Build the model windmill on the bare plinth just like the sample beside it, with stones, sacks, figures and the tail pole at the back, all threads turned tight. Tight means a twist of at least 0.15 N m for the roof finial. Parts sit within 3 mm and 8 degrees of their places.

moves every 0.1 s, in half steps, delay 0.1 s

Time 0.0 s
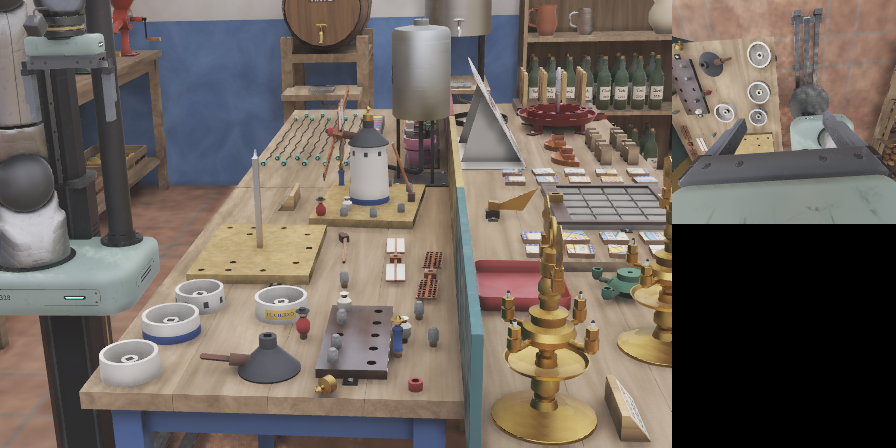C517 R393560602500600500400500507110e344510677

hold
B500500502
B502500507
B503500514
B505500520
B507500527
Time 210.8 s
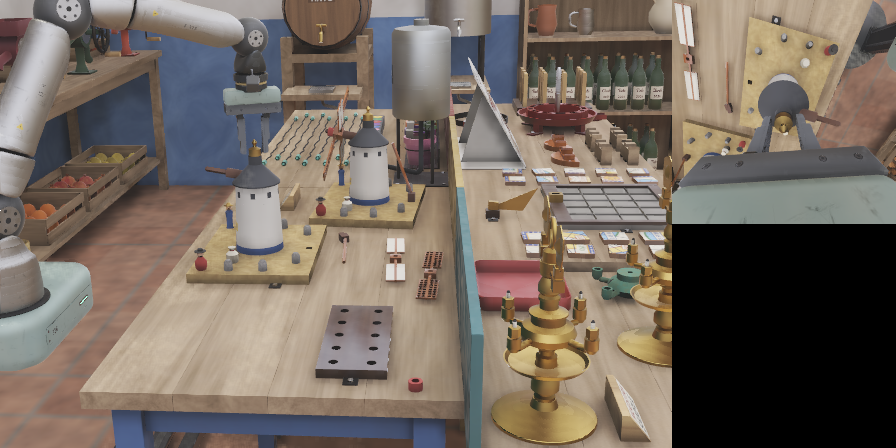C517 R454599703499600500402499478034e376523661

hold
hold
R498500500500504500500
R498500500500524500500
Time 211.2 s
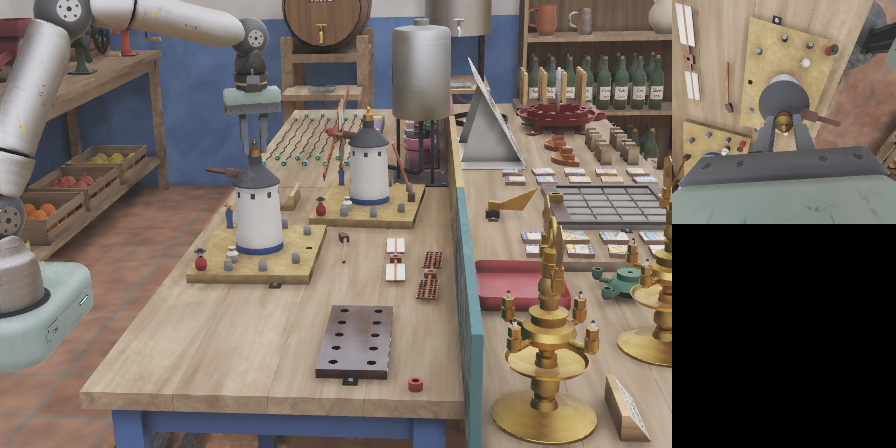C517 R454599703500600500402500478025e376523661

R498500500500544500500
R498500500500552500500
R498500500500554502500
R498500500500554502500e492504515
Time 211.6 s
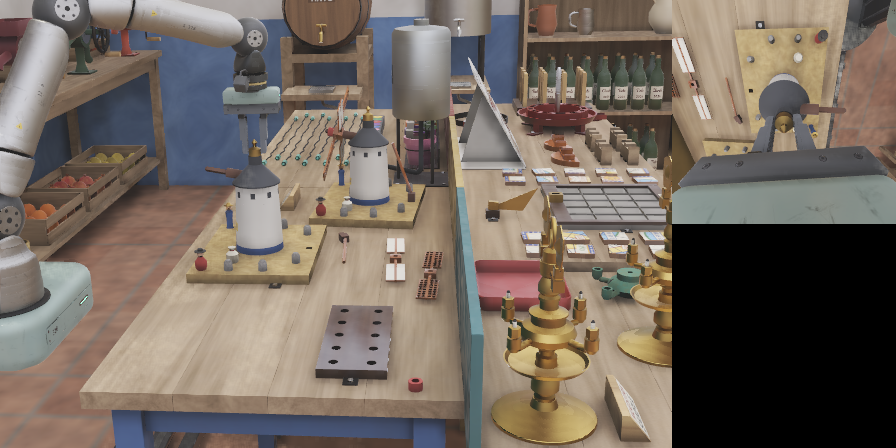C517 R454599703500600500400500509026e375523662

R498500500500554500500
R500500500500554500500
R500500500500550502500
R500500500500532502500
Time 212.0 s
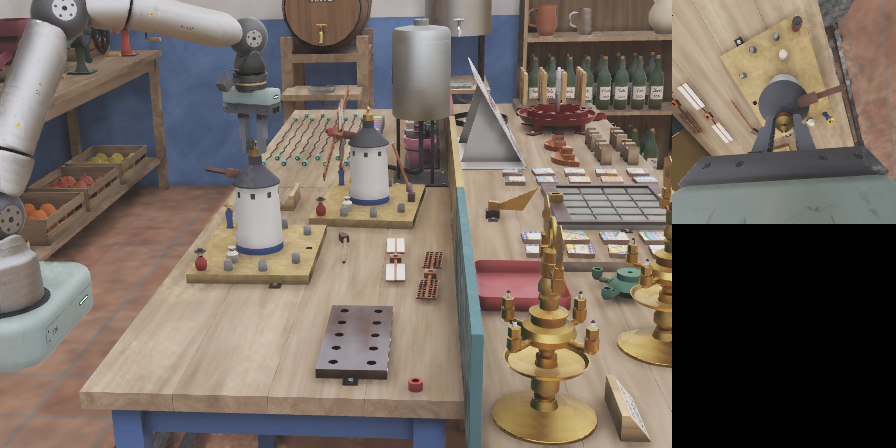C517 R454599703500600500412500547026e374523664

hold
hold
R500500500500500500512
hold
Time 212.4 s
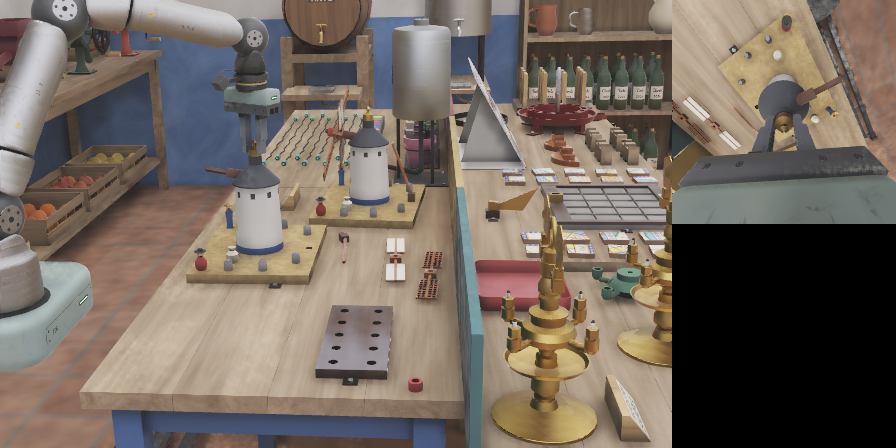C517 R454599703499600500416499555025e374524665

hold
hold
R500494500
R500466500
R497440494500496500500
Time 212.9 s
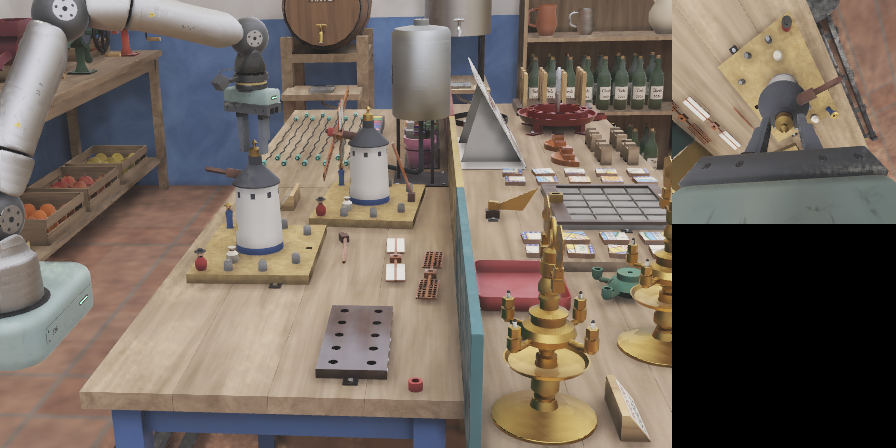C517 R454598703499600500416499555037e374524665

R478448465500486500500
R457472435500476500500
R445496417500476500500
R444516415498478500500
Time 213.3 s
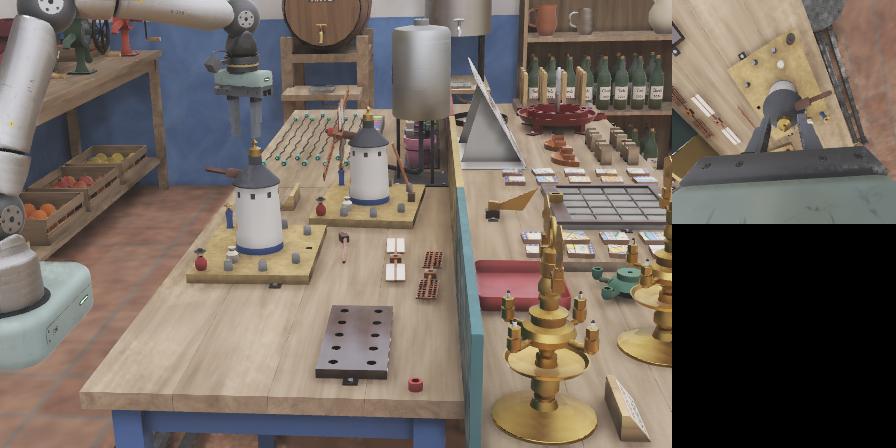C517 R449589696499600501411499546037e369519656

R443526417498480500500
R444528415500480500500
R446530415500480500500
R446532415500480500500
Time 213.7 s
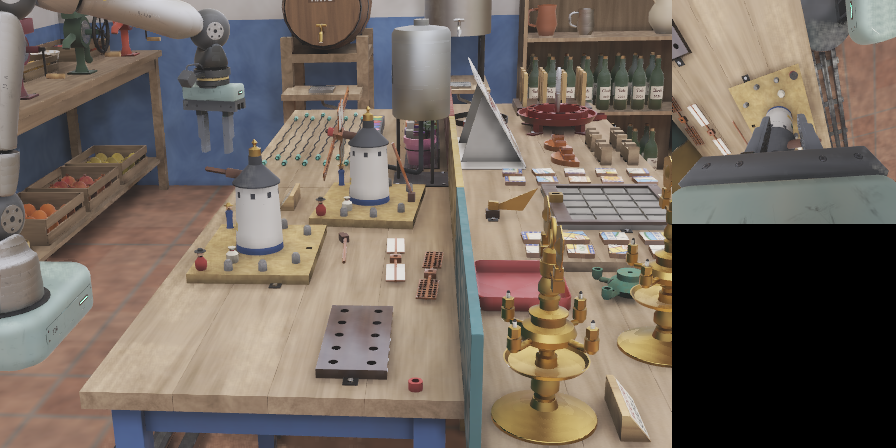C517 R435594674500600500404500529037e356511633

R448536415498480500500
R455542418500480500500
R474552432504480502500
R500556452508480503500
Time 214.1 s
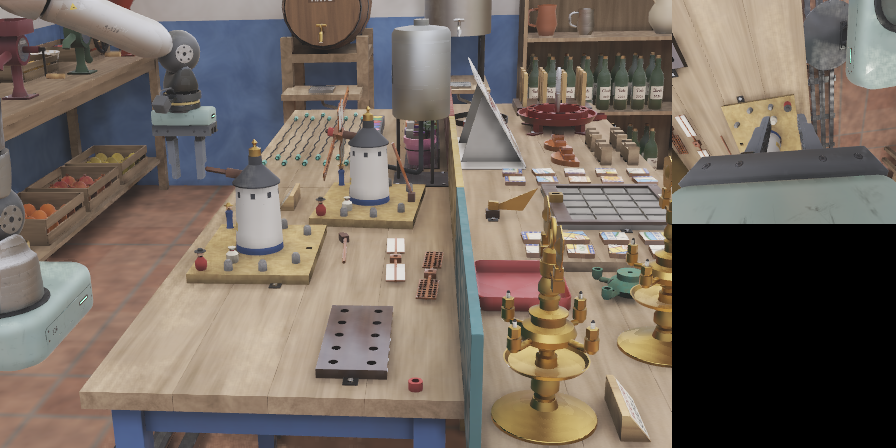C517 R426602658501600501401500516037e350510621

R538538499516484504500
R570516539526490505500
R588506559528492505500
R587504563526492503500e577526600
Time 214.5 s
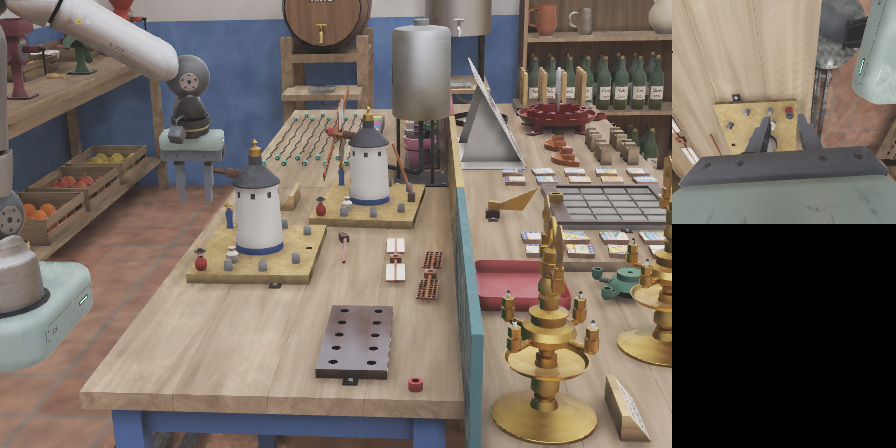C517 R432610657497599513400496504037e356511630

R587508567526492501500
R584514568526494501500
R583520564526494503500
R581526566526494503500
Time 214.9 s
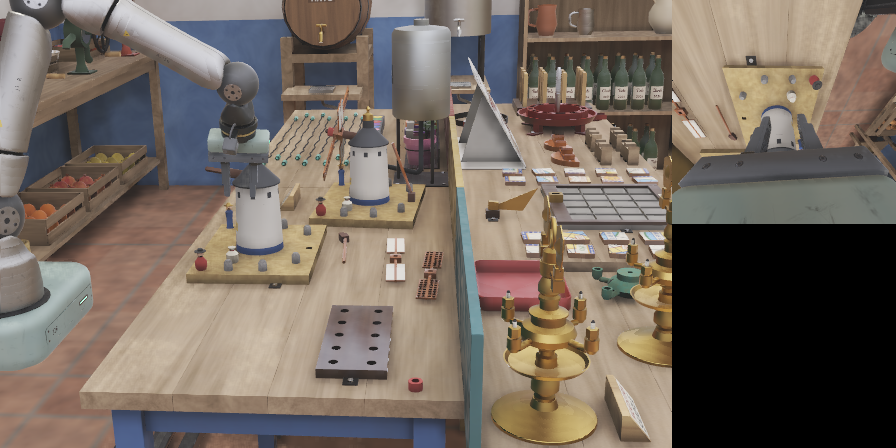C517 R452612671493595531400494497037e374518649

R579532568526494501500
R577534568528494501500
R573538567528492501500
R571544567528492501500
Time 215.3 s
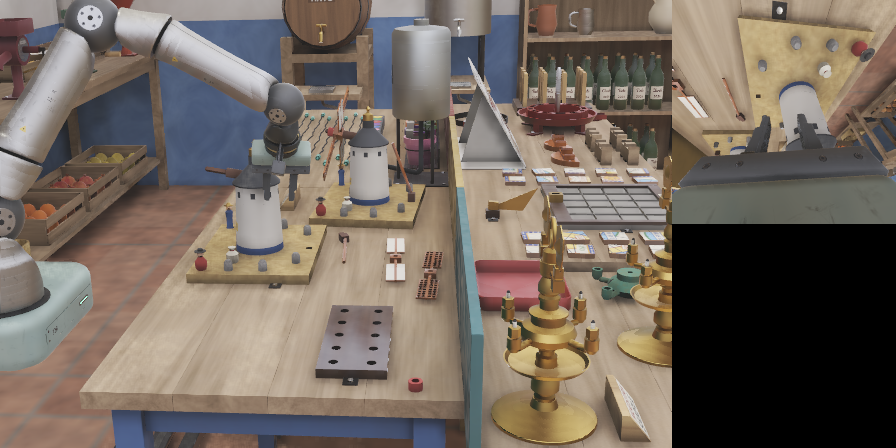C517 R471619687489585551401493490037e398533657

R568546569528492501500
R566548568528494501500
R562550570528494501500e574588505
R558552569530494502500e570596502
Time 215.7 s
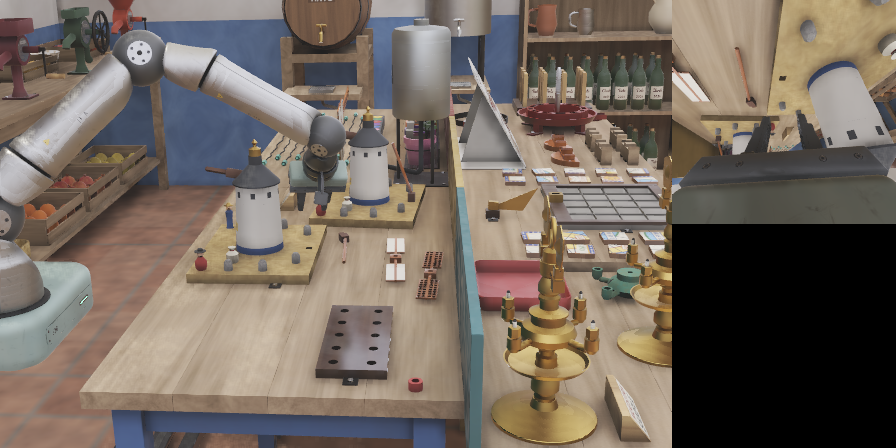C517 R484629700485575564402494483037e412546658

R556554571530494502500
R550554570528494499500
R537554563526496499500
R522546551522498501500
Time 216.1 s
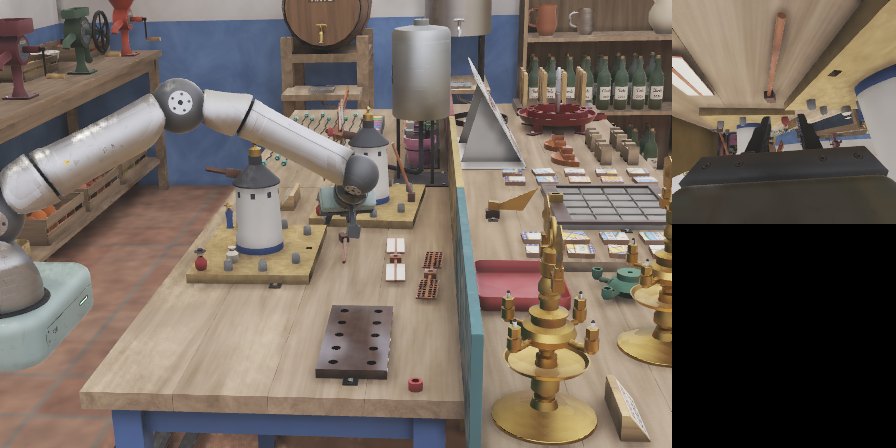C517 R497641715480560578403498477037e426569658

R511526529
R503508510504500500500
R500498502
R500502500500500500500
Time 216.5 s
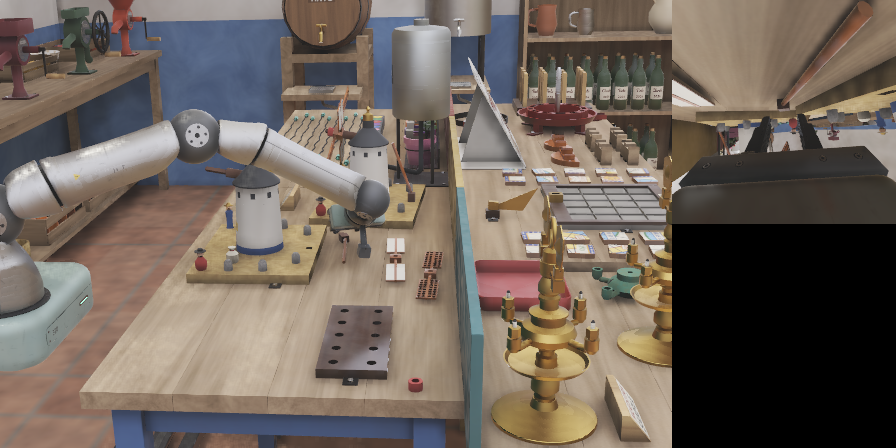C517 R500647722479551583403500476037e431580657

hold
hold
R497512510500492500500
R494524517500486500500
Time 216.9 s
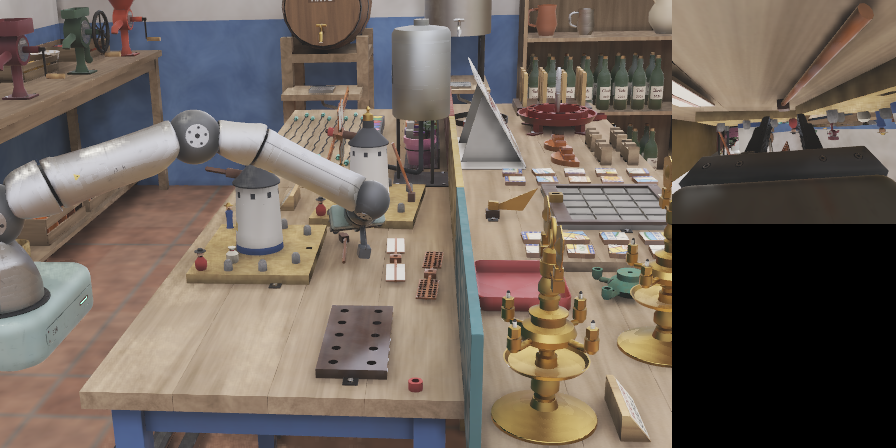C517 R500647722479552583403500475037e431580657

R494528517500490500500
R495520511
R497512508
hold
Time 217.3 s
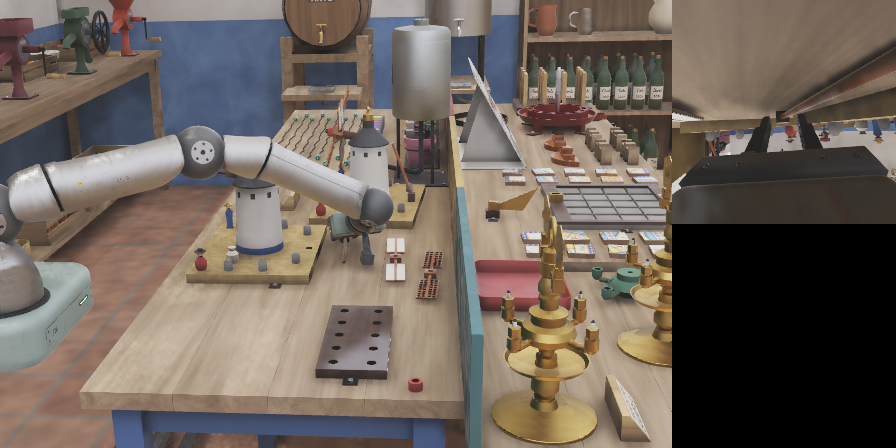C517 R498653725474552581405500469037e432588658

R500500500
R500500500500500500462
hold
R500500500
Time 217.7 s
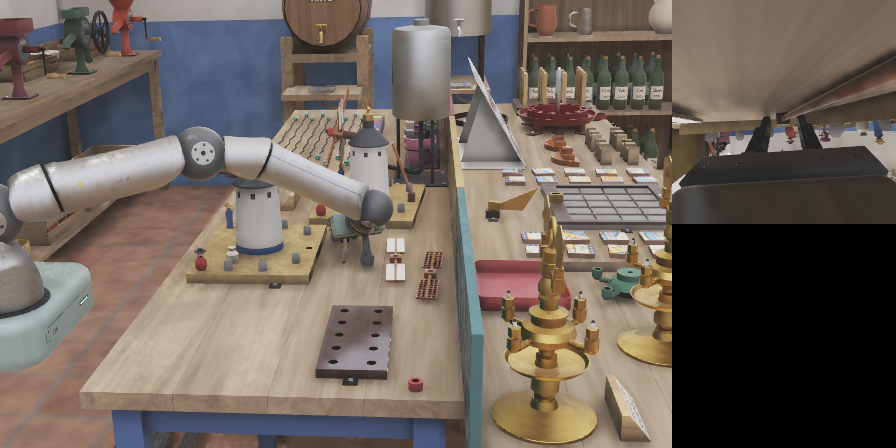C517 R498653725474552582405500469021e432588658

hold
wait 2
R500482498492502501500
R498464496482502500500
R493458493472502499500
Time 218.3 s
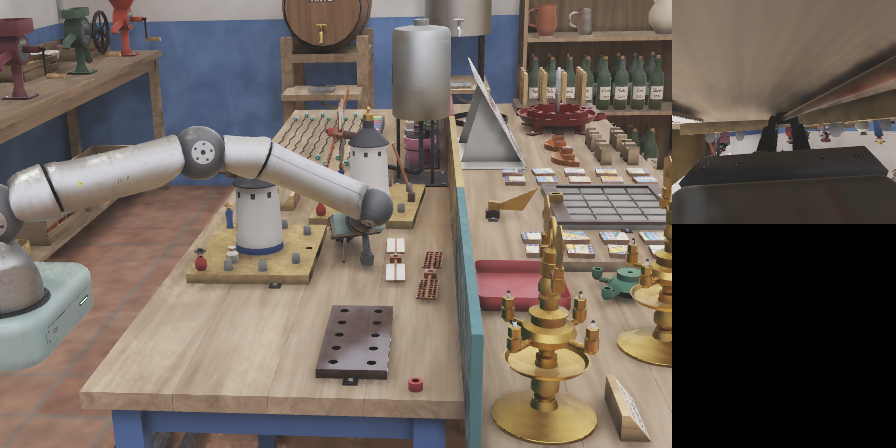C517 R499652725474553581405499470017e432587659

R491468489464502500500
R488472484462504501500
R486476482462504499500
R484478480462504499500e467468536
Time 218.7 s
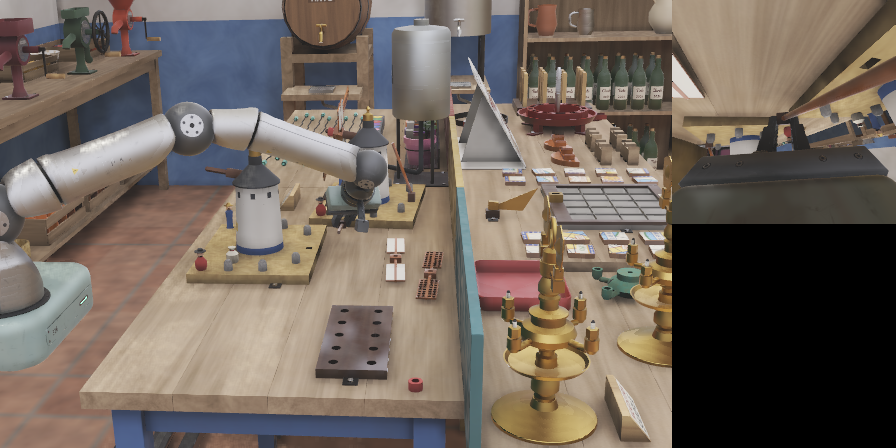C517 R497644723476571566404492473017e427576664

R484480482464504500500
R482482480464504498500
R483484478462506497500
R480486480462506497500
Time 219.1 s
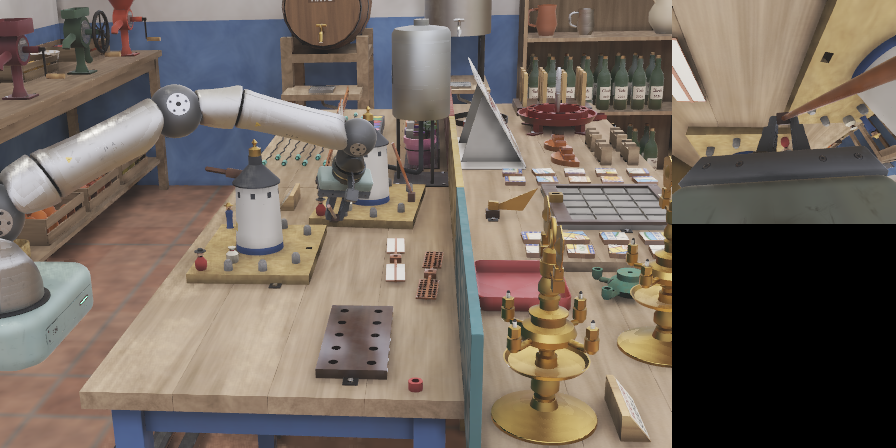C517 R493639718478587544403486479017e420569671

R481490478462506497500
R481492476462506496500
R483494478462506496500
R481496478464506496500
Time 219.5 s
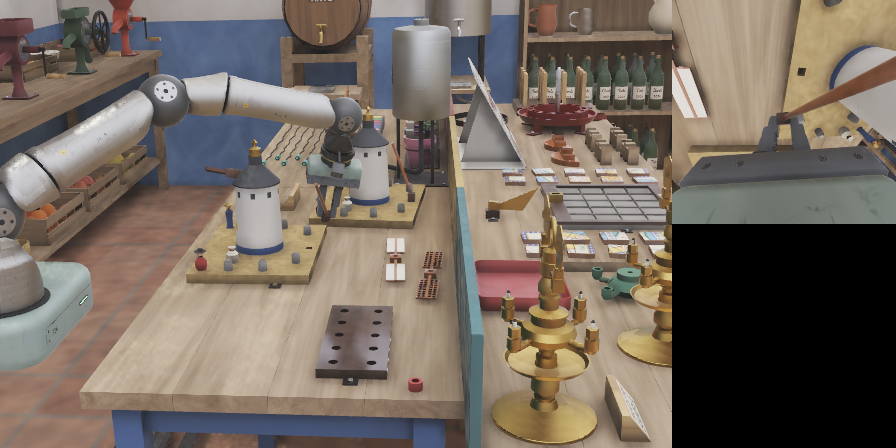C517 R489637713482597519402484489017e413566678

R483500478464506496500
R483502478463506494500
R482506480463506494500
R482508480463506494500
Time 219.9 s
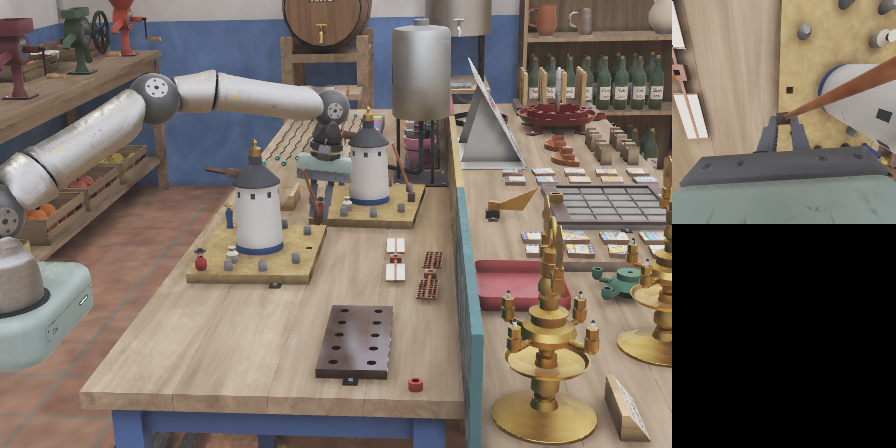C517 R484637708487599489401487499017e406568687

R484512478463506492500
R486516480465506492500e477536538
R488520482465506492500
R492526485463506492500
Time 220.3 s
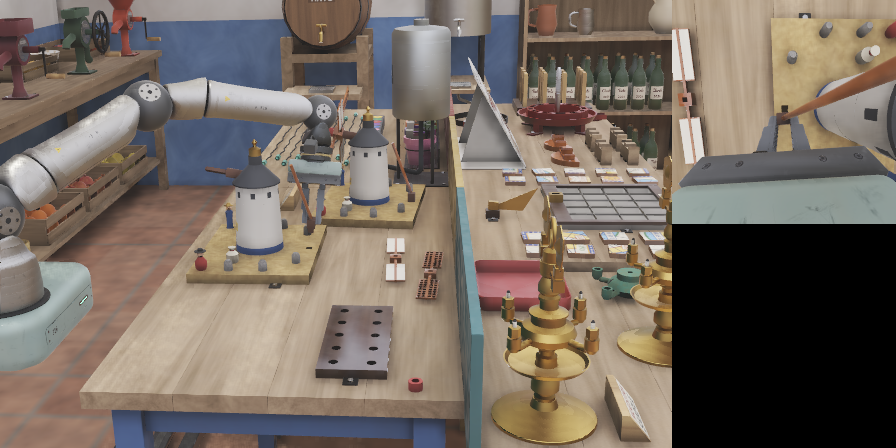C517 R481639704491594466400493506017e402573693

R495526487467504490500
R497518494481502494500
R498506498
hold
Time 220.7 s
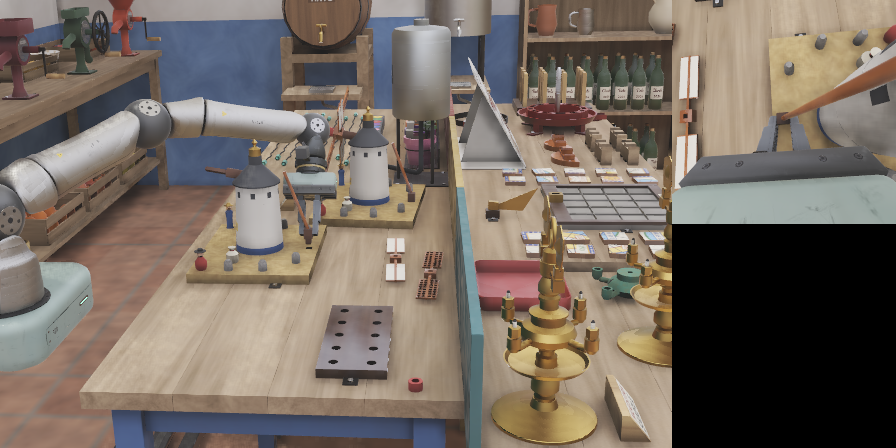C517 R480644701495584446400501510017e400582698

hold
hold
R502502502498502502500
R502506502498502504500
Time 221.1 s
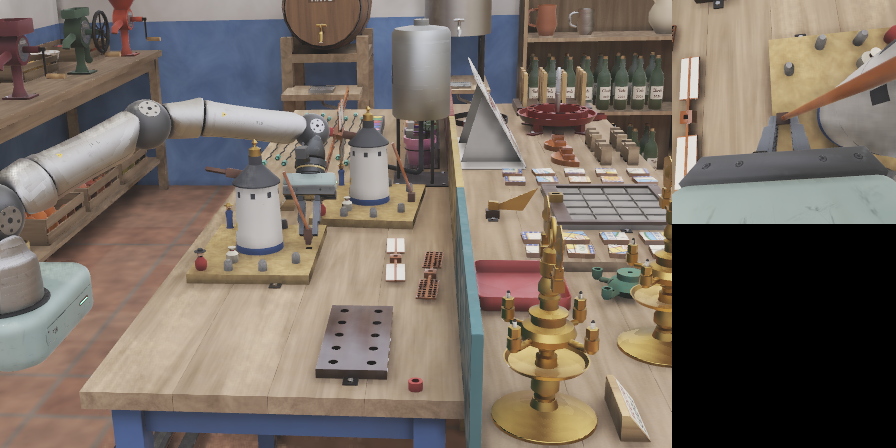C517 R480644701495584446400500510017e400582698

R500510500498500504500
R500510502
R500510502
R500510500
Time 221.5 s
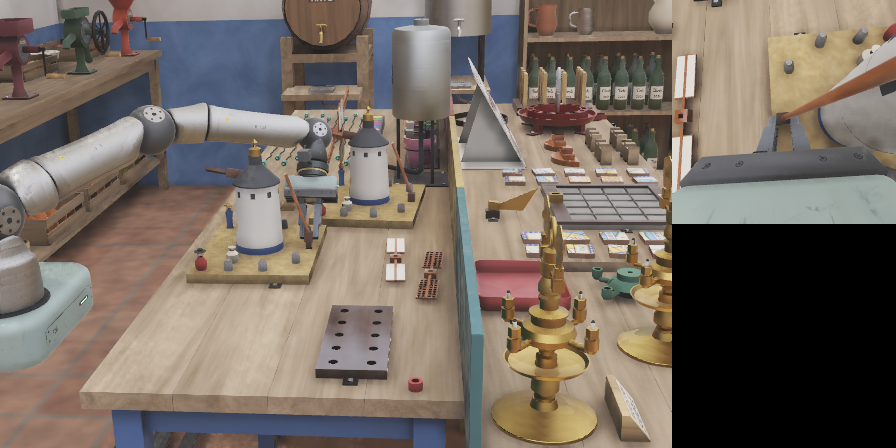C517 R480646702493583444401499510017e402585698

R500510500
R500512500
R500510500
R500508500
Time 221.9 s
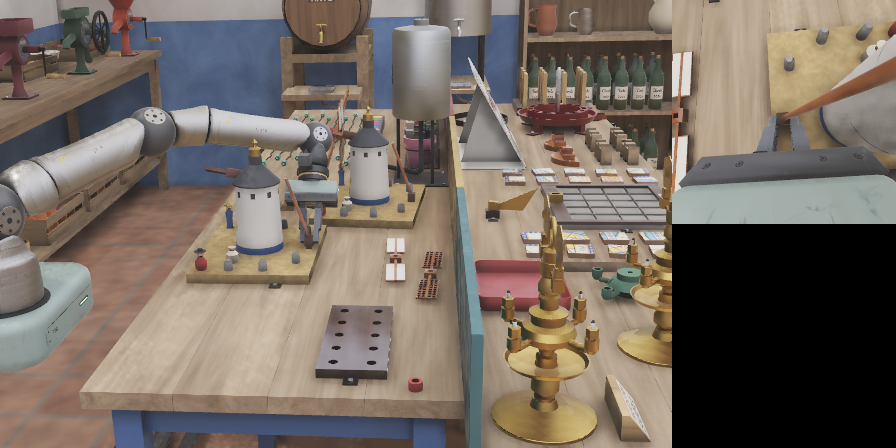C517 R480648701493583444401499510017e402586698

R500506500
hold
hold
R500500500500500500513
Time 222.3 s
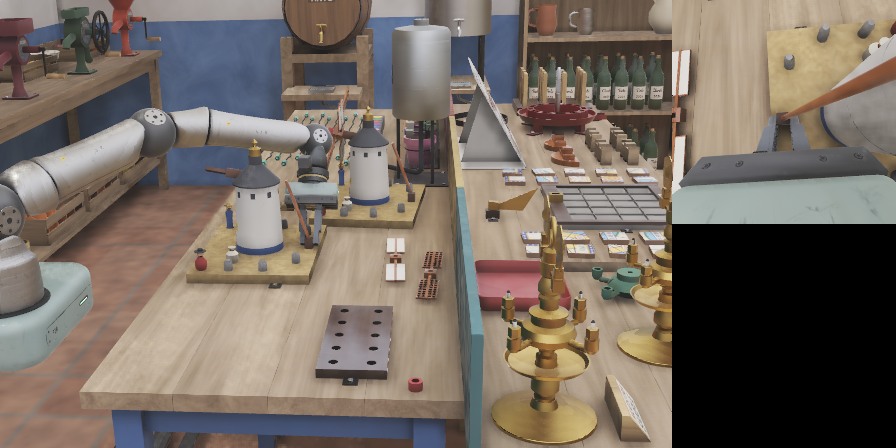C517 R480649701493583444401499510017e403586698

hold
hold
hold
R501484512
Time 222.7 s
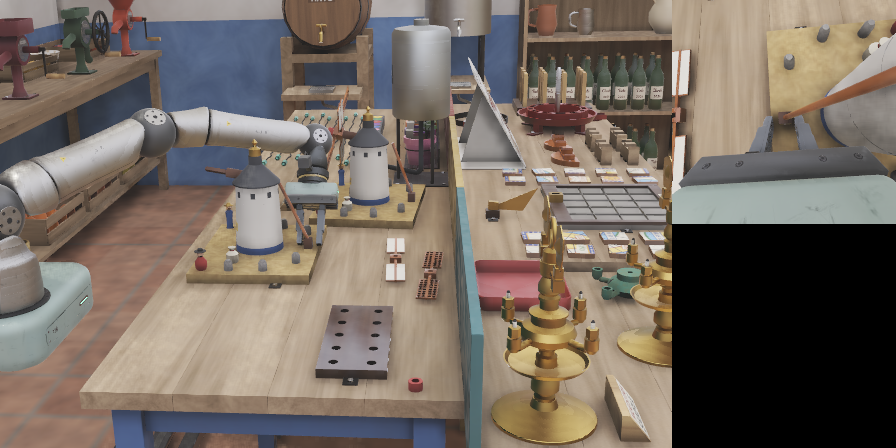C517 R480649701493583444401499510030e402586698

R502454530
R506444537500492502500
R511458527500478504500
R516474520499468506500
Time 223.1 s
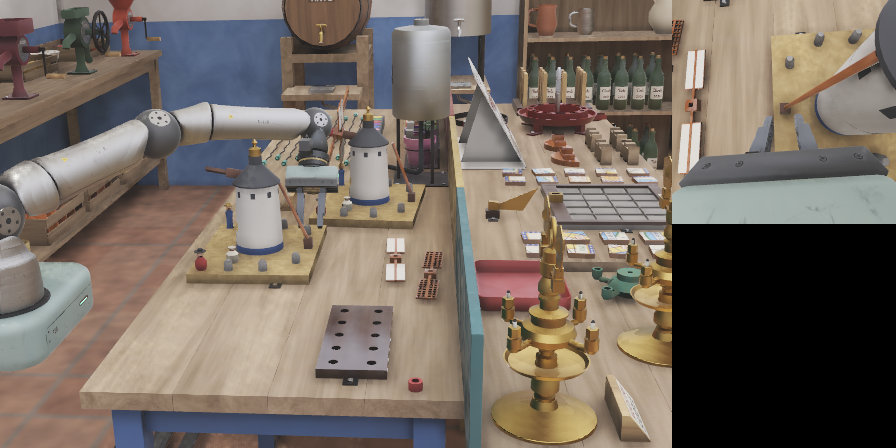C517 R482639708497583444400497502030e405586696

R520478518499464506500
R524482517499464506506
R526484515501464506500
R529486513501462506500
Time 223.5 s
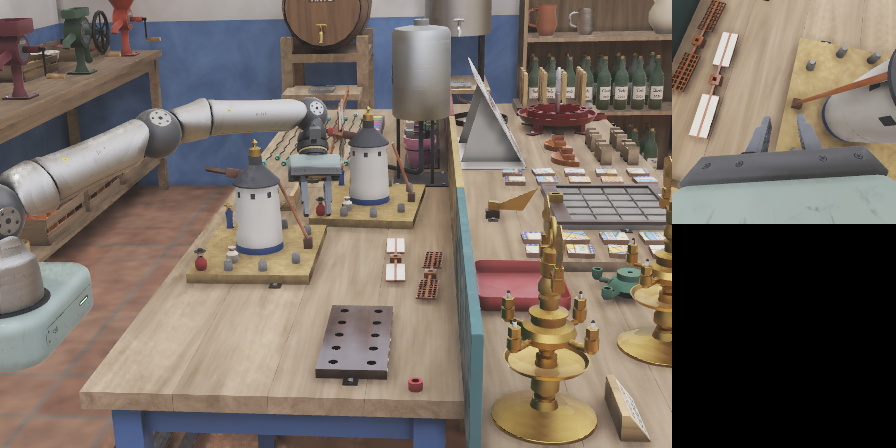C517 R486636711507583444403493479036e406586695

R529486513499462506500
R529488513499464506500
R531490510499464506500
R531490508500462504500
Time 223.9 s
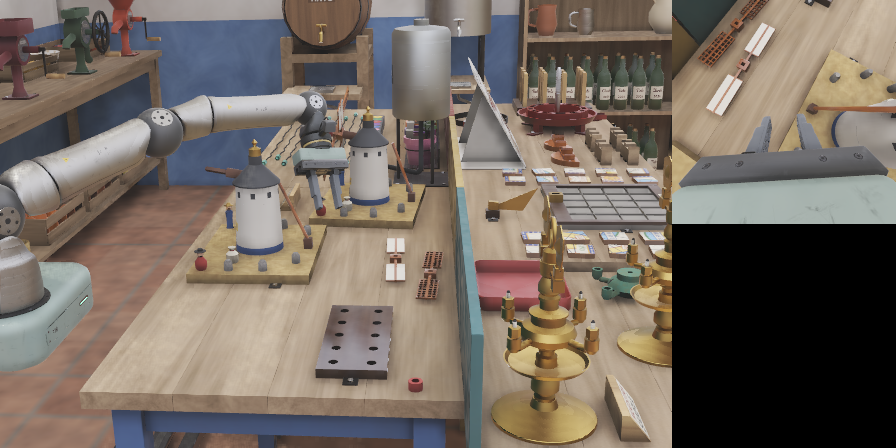C517 R493633714519583448415488449036e407585694

R531492508499462506500
R532492506499464506500
R532496504499464506500
R530496502501464506500
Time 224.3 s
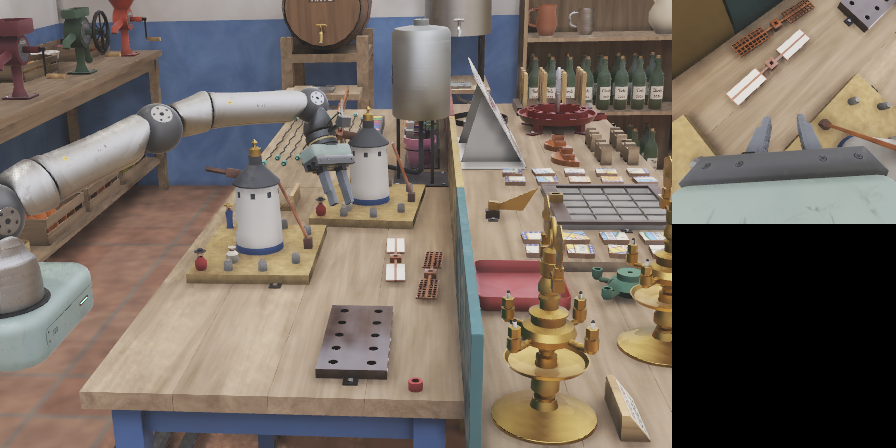C517 R499631715528584454431484430036e407583693

R530496500501464506500
R528496499499462506500
R528498499500462504500
R529498495500464504500
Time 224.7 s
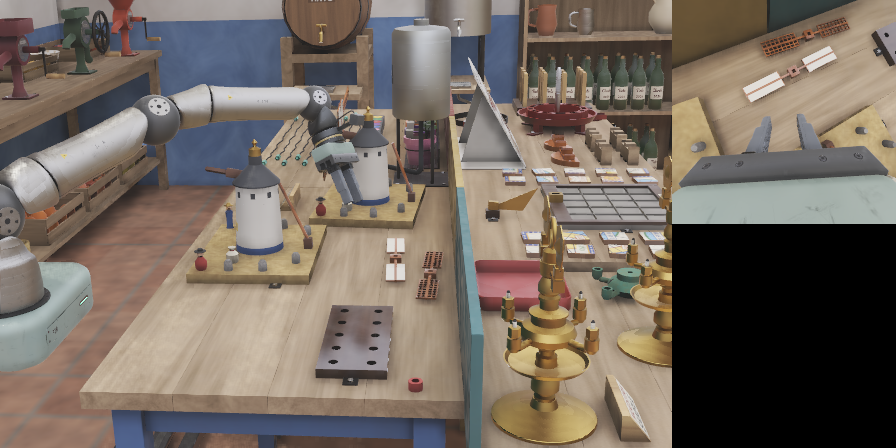C517 R506630715537586464457481411036e406577692

R527500493499464506500e499482494
R525502493499464506500
R525502493499464506500
R525502489499462506500
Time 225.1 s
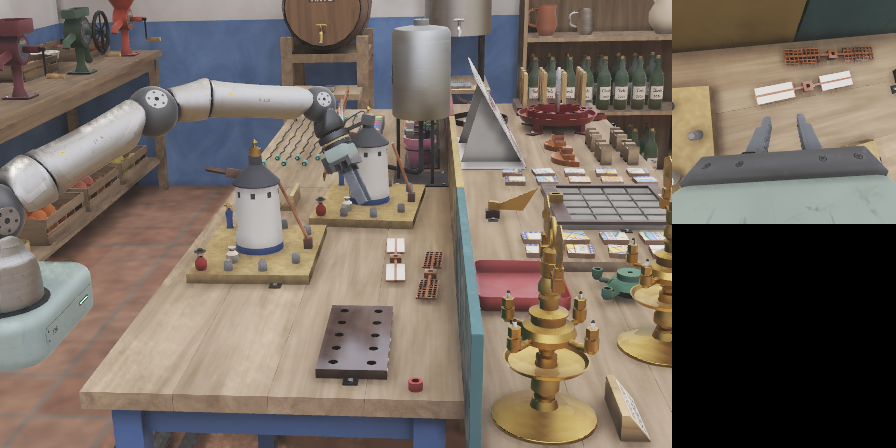C517 R511631714541587473481480404036e406574691

R524504489501462506500
R522504486501464506500
R520506486499464506500
R518508484499464506500
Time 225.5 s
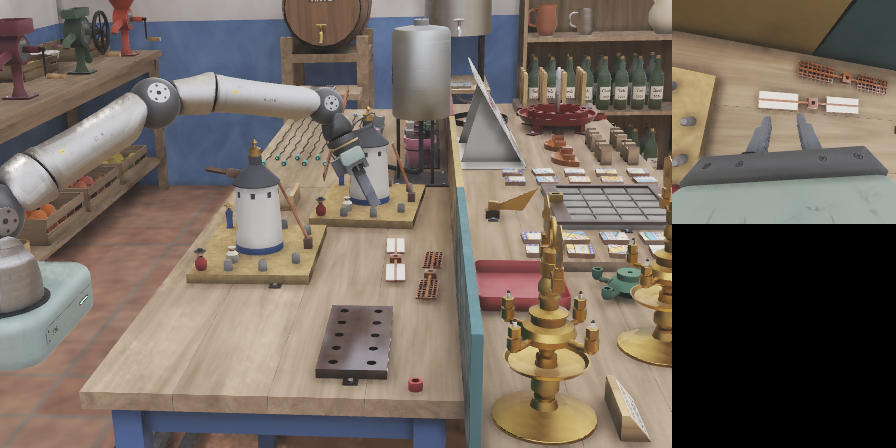C517 R517631711543589485509479403036e408569686

R518506484499462506500
R518508480499462506500
R517508480501464506500
R515510480501464508500
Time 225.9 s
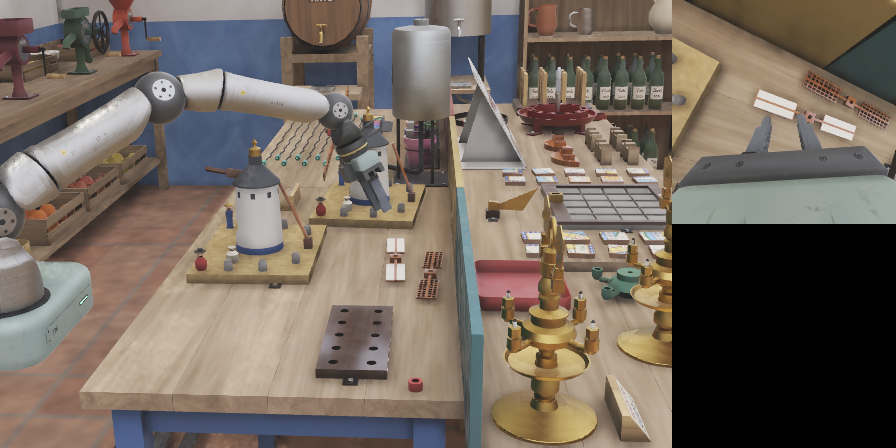C517 R521633707542591497537480409036e412565679

R515512480499462506500
R513512477499462506500
R509512475499464506500
R509514475499464506500
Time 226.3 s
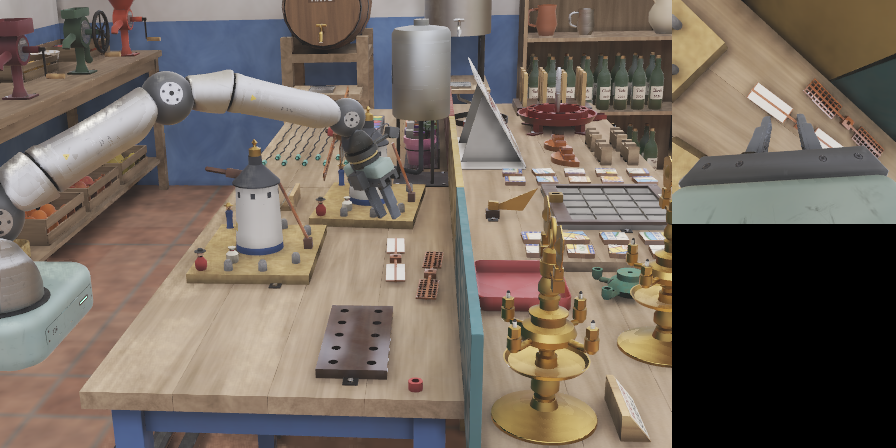C517 R524636702536593508562482424036e417564671

R509514477499464506500
R507516475499464506500
R505516474499462506500
R503518476499462508500
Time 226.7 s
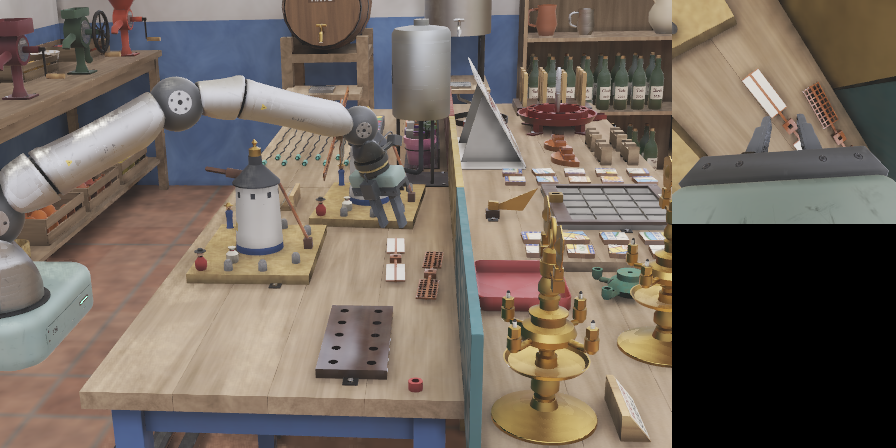C517 R525639697529594516582485444036e423566663

R503520478501464506500
R501522478501464506500
R500522480499464506500
R500524484499462506500
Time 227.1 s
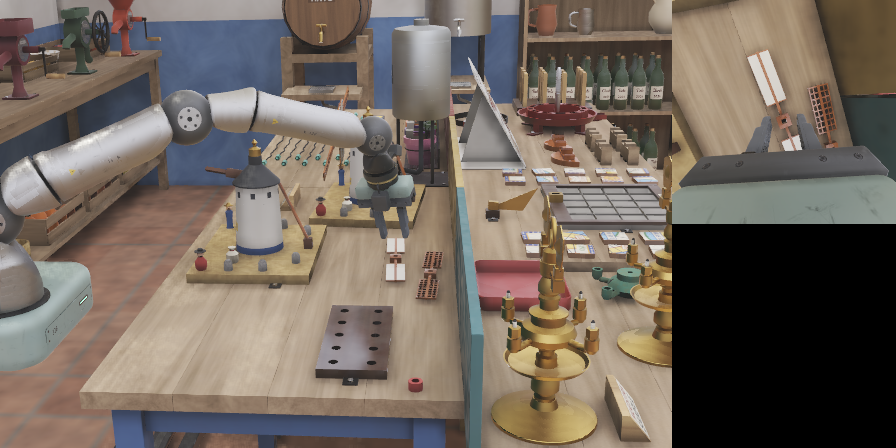C517 R526643692518596523595489469036e428571655

R497526490499462506500
R499522494499472506500
hold
R498502500500498500500
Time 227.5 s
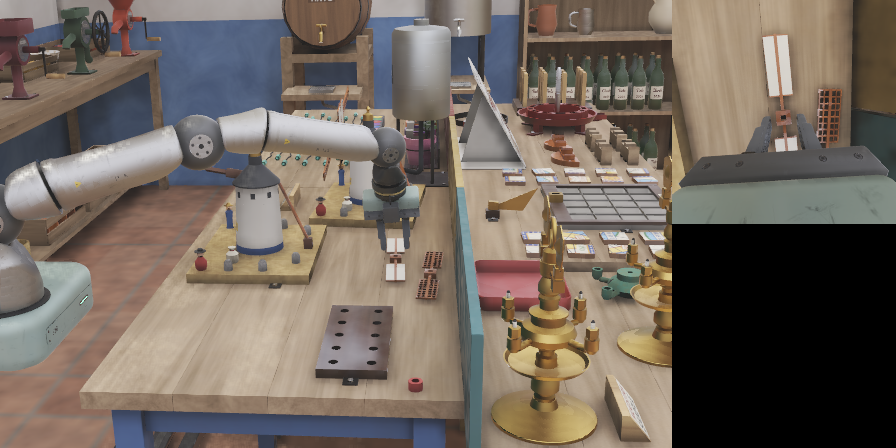C517 R525648690508596525599493492036e433581651

R498498500
hold
R502508500
R502520502
